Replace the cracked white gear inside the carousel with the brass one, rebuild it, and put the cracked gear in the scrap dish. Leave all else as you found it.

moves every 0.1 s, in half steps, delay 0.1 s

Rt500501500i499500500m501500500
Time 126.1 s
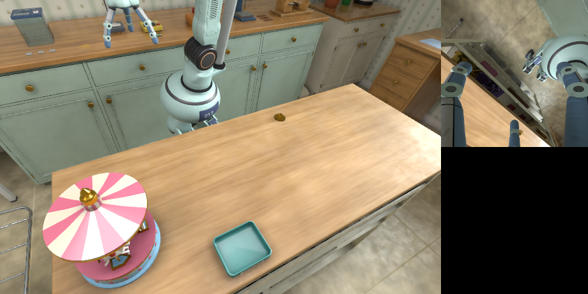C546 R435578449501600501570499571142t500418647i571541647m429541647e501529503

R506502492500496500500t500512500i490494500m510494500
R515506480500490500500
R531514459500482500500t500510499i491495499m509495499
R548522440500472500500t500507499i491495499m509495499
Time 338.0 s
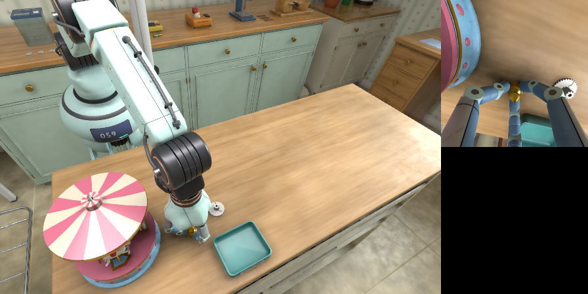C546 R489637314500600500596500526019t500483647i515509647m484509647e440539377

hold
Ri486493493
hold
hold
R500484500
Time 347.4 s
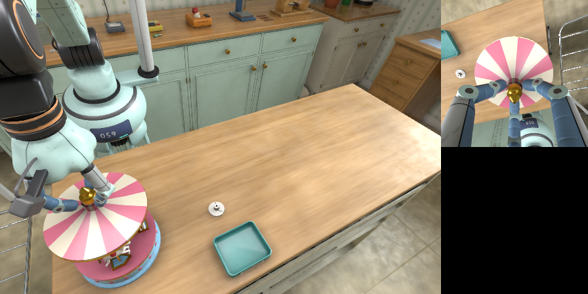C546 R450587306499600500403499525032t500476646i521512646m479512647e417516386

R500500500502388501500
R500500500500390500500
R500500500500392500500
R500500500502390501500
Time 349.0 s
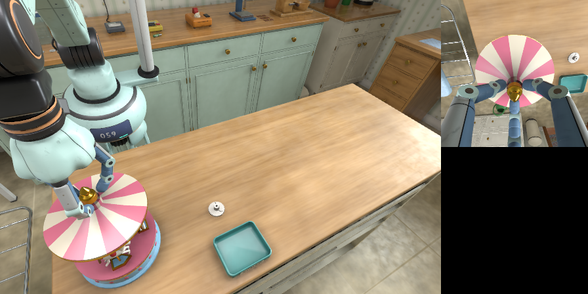C546 R450587306500600501600500492032t500476646i521512646m479512647e417516385

R500500500500390500500
R500500500500390500500
R500500500500388500500
R500500500499388502500
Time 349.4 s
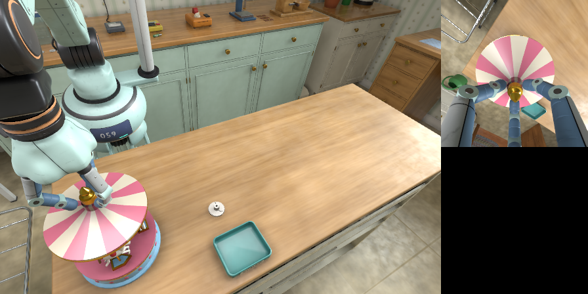C546 R450587306500600501573499568032t500476646i521512646m479512647e417516385

R500500500499390502500
R500500500500396500500
R500498500500422500500
R501498503500452500500
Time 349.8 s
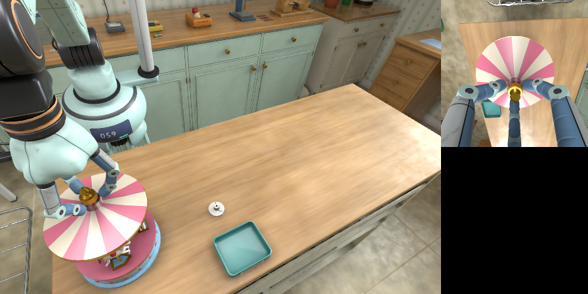C546 R450587306500600501504499600032t500476646i521512646m479512647e417516385

R501498503500476500500
hold
hold
Rt500505500i496498500m504497500
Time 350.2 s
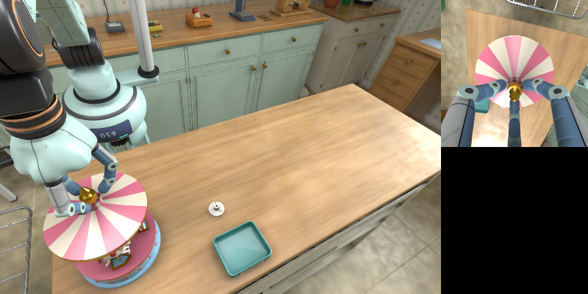C546 R450587306499600501488499599032t500476646i521512646m479512647e417516386

hold
Rt500505500i496498500m505497500
Rt500505500i496497500m505498500
Rt500501500i496497500m504498500
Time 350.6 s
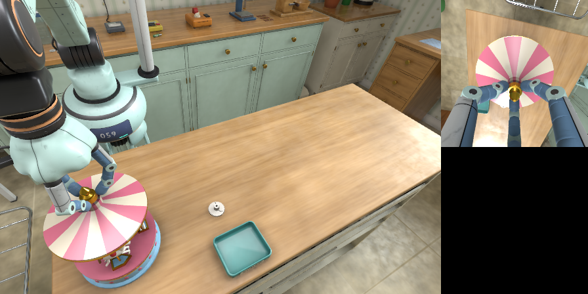C546 R450587306499600500489499599023t500481647i517510647m483509647e417516386

Rt500503499i496498498m504498498
Rt500506496i492496495m508495495
Rt500509496i490495494m510494494
R500500500500504500500t500508496
R500498500500524500500m509495495
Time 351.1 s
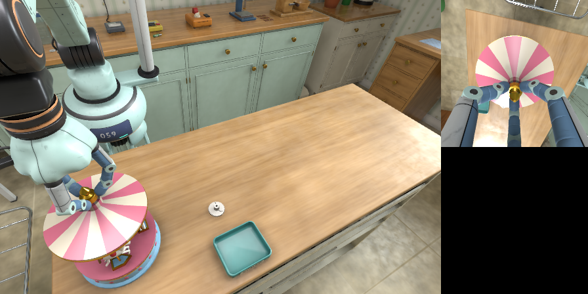C546 R450587306499600501489499599019t500482646i515509646m485508646e417516386

R500498500500550500500
R500498500500578500500
R500498500500600500500
R500498500498608499500i490494495m510494495
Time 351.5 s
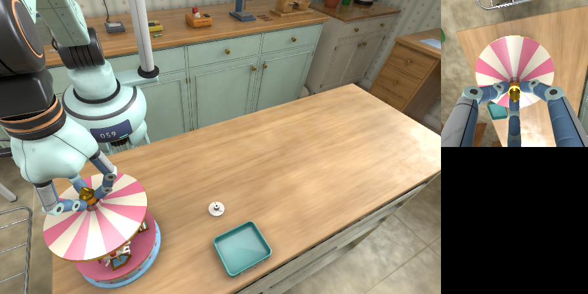C546 R450587306499600501533500594019t500483646i515509646m485508646e417516386

R500498500498612499500t500509496i489493494m511493494
R500498500500610500500t500510495i487493493m512492493
R500498500501608498500i486493493m513492493
R500498500500610500500
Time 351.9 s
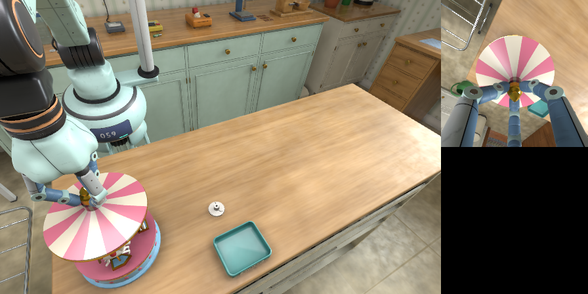C546 R450587306499600501592500539019t500483646i516508646m485508646e417516386

R499498502500610500500
R502498501498610499500
R502498501498610499500
R500498500500610500500
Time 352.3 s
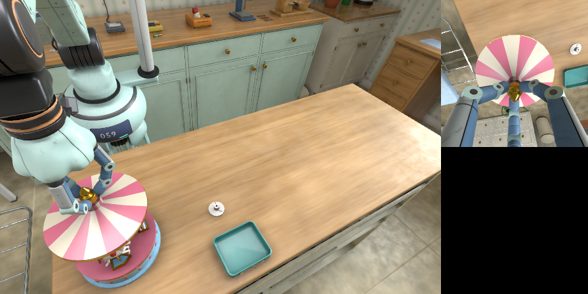C546 R450587306499600500591500459019t500482646i515508646m485508646e417515386

R500498500501610498500
R502498501500610500500
R502498501500610500500
R502498501498610499500
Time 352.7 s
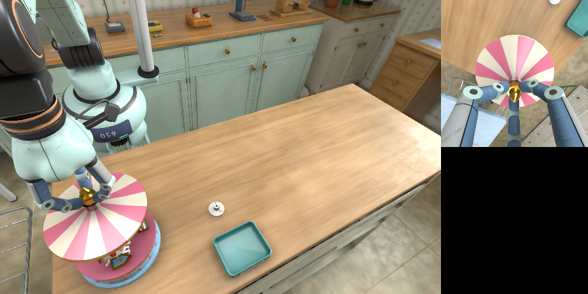C546 R450587306499600501531501405019t500482646i515508646m485508646e417516386

R500498500498610499500
R500498500500612500500
R500498500500612500500
R502498501498610499500
